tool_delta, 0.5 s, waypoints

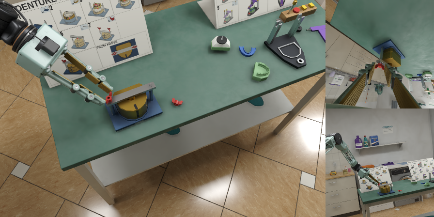R -186 695 448, 75 59 -31, 36 3 93, 38. Camera 832, 1 87 49, 100 -1 0

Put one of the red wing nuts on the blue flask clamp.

R502501501506499507490
